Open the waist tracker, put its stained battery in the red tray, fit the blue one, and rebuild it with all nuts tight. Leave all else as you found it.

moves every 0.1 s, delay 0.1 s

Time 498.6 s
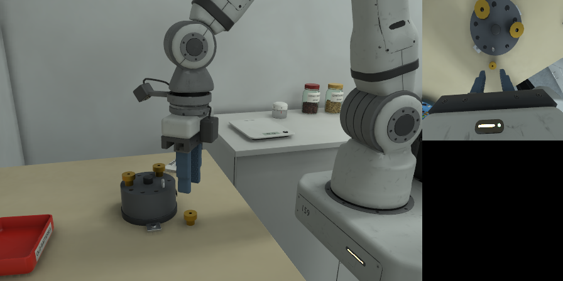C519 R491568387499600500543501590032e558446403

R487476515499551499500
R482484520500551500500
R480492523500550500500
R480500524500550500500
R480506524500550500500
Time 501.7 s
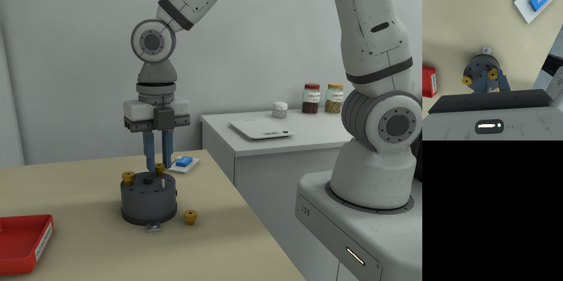C519 R476569405500600500583500556021e546449408

R500500499501441500500
R500500499501441500500
R500500499500441500500
R500500499500441500500
R500500499501441500500
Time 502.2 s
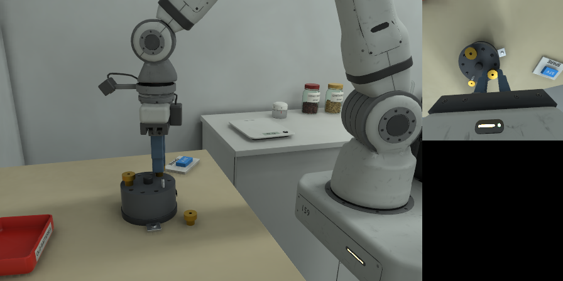C519 R476569405500600500486500599021e546449408

R500500499501441500500
R500500499500441500500
R500500499500441500500
R500500499500440500500
R500500499500441500500
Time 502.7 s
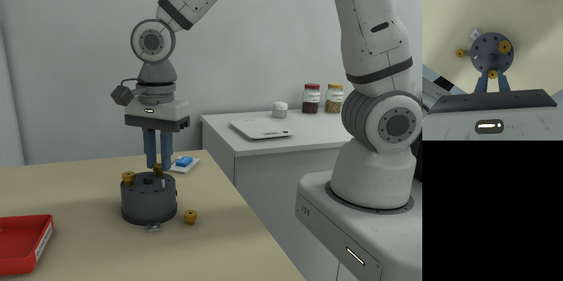C519 R476569405500600500405500532021e546449408

R500500499500441500500
R500500499501441501500
R500500499501441501500
R500500499500442500500
R500500499500449500500
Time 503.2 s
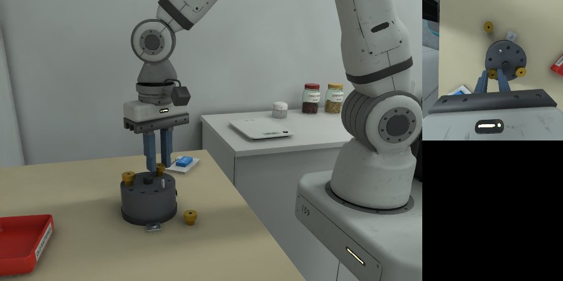C519 R476569405500600500430500429021e546449407

R500500499500459500510
R500500499500476500508
hold
R500500500500499500500
hold
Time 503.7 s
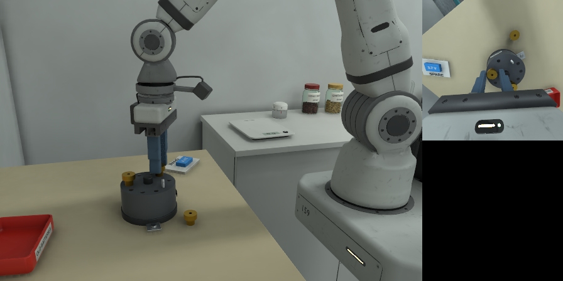C519 R476569405500600500483500401029e546449407

hold
R501499500500517500500
R501499500500535500500
R500500500500547500500
R500500500499554500500
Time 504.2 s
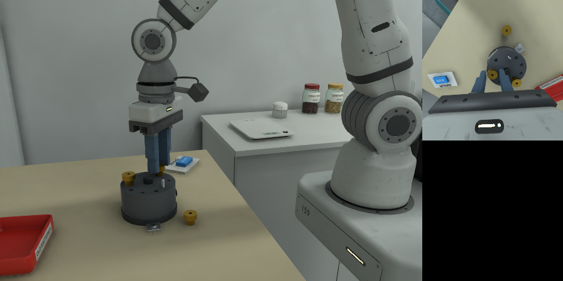C519 R476569405500600500451500413029e547449407

R500500500499558500500
R500500500500559500500
R500500500500559500500
R500500500499559500500
R500500501499559500500
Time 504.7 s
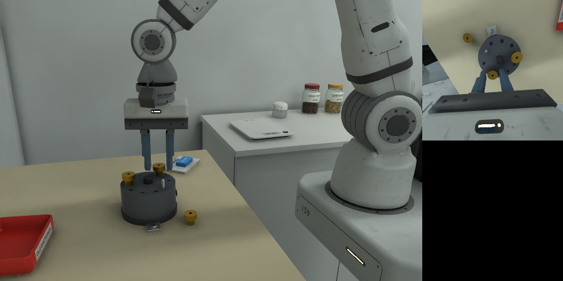C519 R476569405499600500400499503029e546449407

R500500500500559500500
R500500500500559499500
R500499500499559500500
R500499500499559500500
R500500500500559500500
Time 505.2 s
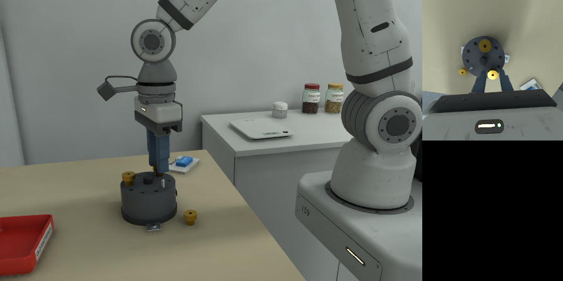C519 R476569405499600500459500591029e546449408

R500500500500559500500
R500500500499559500500
R501500500499559500500
R500500500500559500500
R500500500500559500500
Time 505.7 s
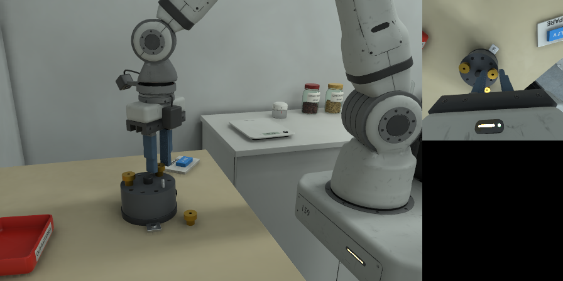C519 R476569405500600500564500577029e546449408

R500500500499559500500
R500500500499559500500
R500499500500559500500
R500499500500559500500
R500500500499558500500
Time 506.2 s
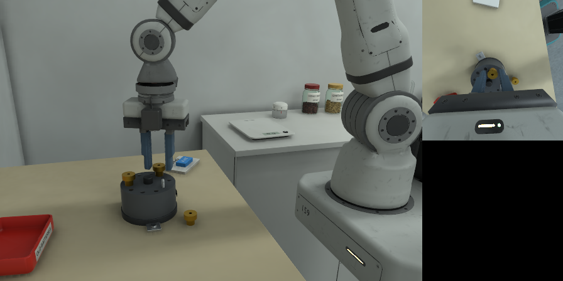C519 R476569405500600500597500477029e546449407

R500500500499551500500
R500500500500541500485
R500500500500524500500
hold
hold
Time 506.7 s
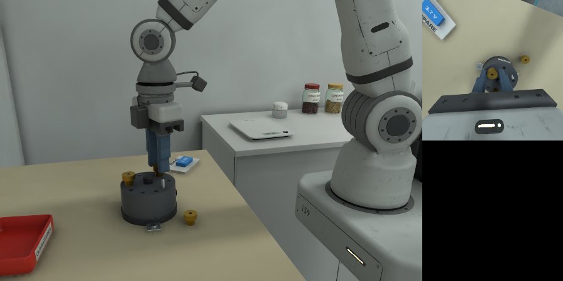C519 R476569405500600500558500418024e546449408

hold
hold
R501500500501497500500
R501500500501483500490
R501500500500467500500
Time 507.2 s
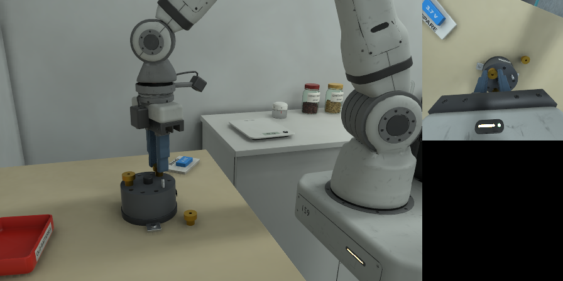C519 R476569405500600500562500422022e546449407

R501499500500454500500
R500499500500445500500
R500499500500442500500
R500499500501441500500
R500499500501441500500
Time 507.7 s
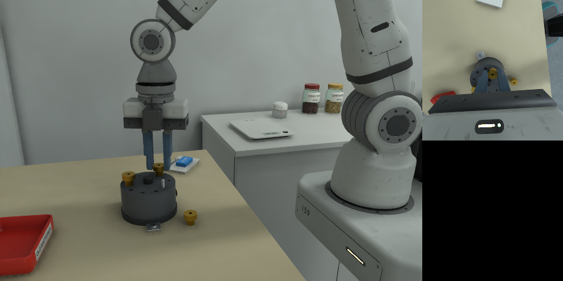C519 R476569405500600500600500504021e546449408

R500499500500441500500
R500499500500441500500
R500500500500441500500
R500500500500441500500
R500499500500441500500
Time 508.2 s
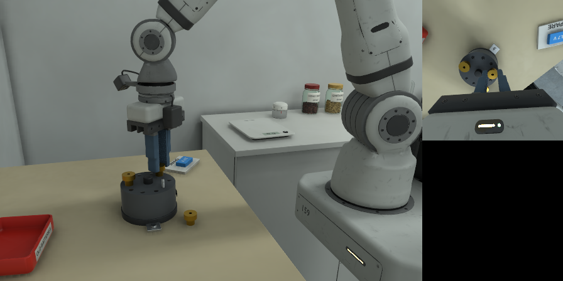C519 R476569405500600500540500591021e546449407

R500500500500441500500
R500500500501441501500
R500500499501441501500
R500499499501441500500
R500499499501441500500
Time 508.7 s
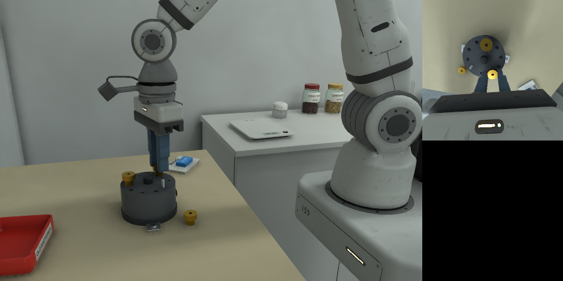C519 R476569405500600500436500577021e546449408

R500499499500441500500
R500499499500441500500
R500499499500441500500
R500499499500441500500
R500499499501441500500
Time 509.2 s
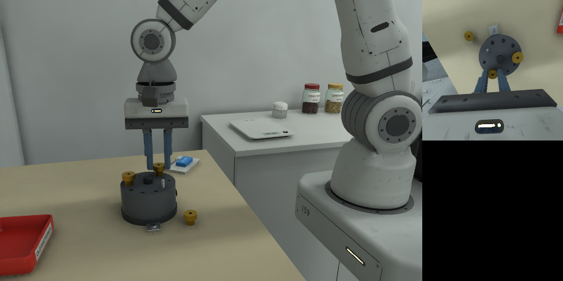C519 R476569405500600500403500477021e546449408

R500499499501440500500
R500500499500442500500
R501499499500449500500
R501499499500459500510
R501499499500476500508
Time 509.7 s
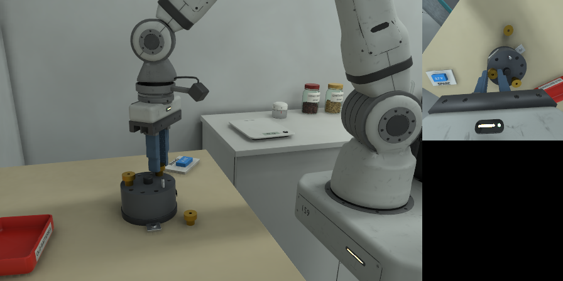C519 R476569405500600500470500405021e546449407

hold
R500500501500499500500
hold
R500500500
hold
hold
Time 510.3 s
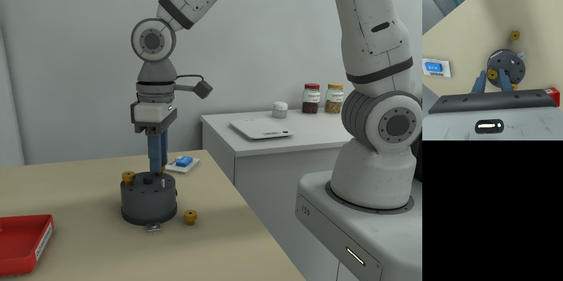C519 R476569405500600500483500401029e547449408

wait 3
R500500500500517500500
R500500500500535500500
R500500500500547500500
R500500500500554500500
R500500500499558500500
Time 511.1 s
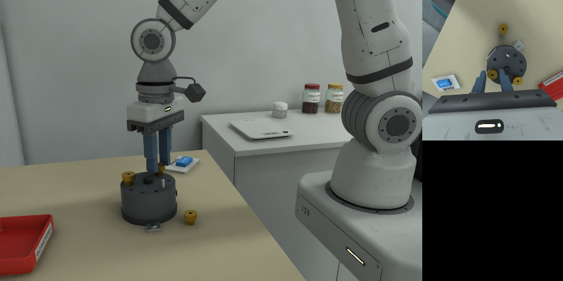C519 R476569405500600500442500418029e546449407

R500500500499559500500
R500500500500559500500
R500500500500559500500
R500499500500559500500
R501499500499559500500
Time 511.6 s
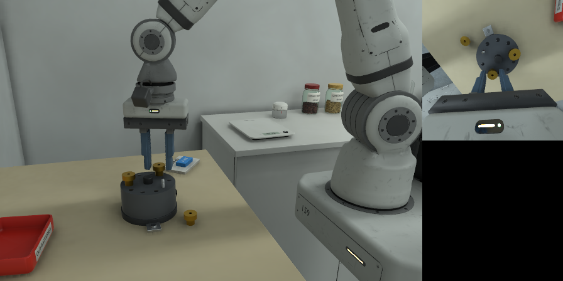C519 R476569405500600500401500515029e546449407

R500500500499559500500
R500500500500559500500
R500500500500559500500
R500500500499559500500
R500500501499559500500
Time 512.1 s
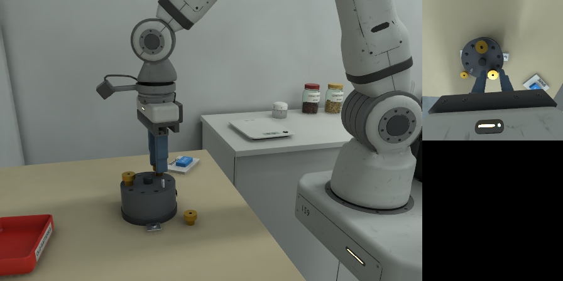C519 R476569405499600500469500595029e546449407

R500500500499559500500
R500500500500559500500
R501499500500559500500
R500500500499559500500
R500500500499559500500
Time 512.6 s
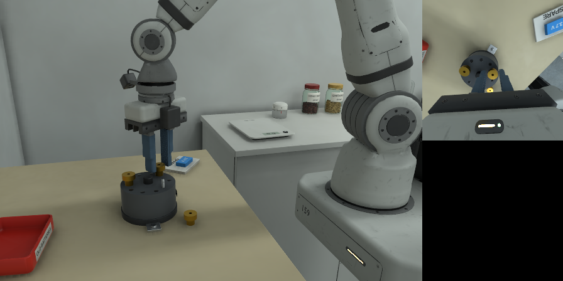C519 R476569405500600500572500570029e546449407

R500500500500559500500
R500500500500559500500
R500500500499559500500
R500499500499558500500
R500499500500551500500
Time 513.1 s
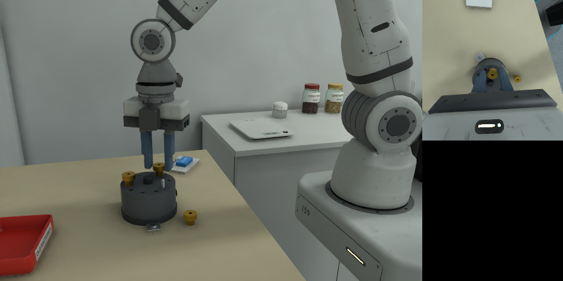C519 R476569405500600500594500466029e546449408

R500500500500541500485
R500500500500524500500
hold
hold
R500500500500497500500
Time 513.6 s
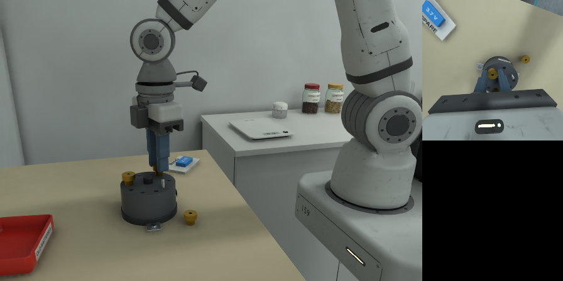C519 R476569405500600500558500418022e546449407

R500500500500483500500
R500500500500467500490
R500500500500453500500
R500500500500445500500
R500500500500442500500
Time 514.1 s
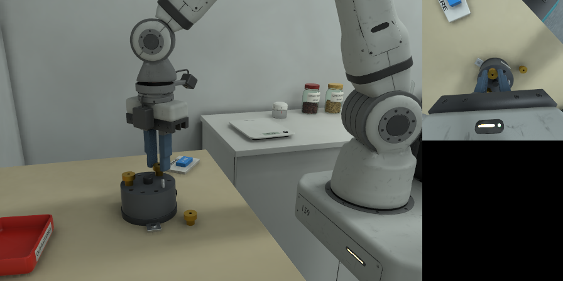C519 R476569405500600500588500452022e546449408

R500500500500441500500
R500500500500441501500
R500500500501441501500
R500500500501441500500
R500500500500441500500
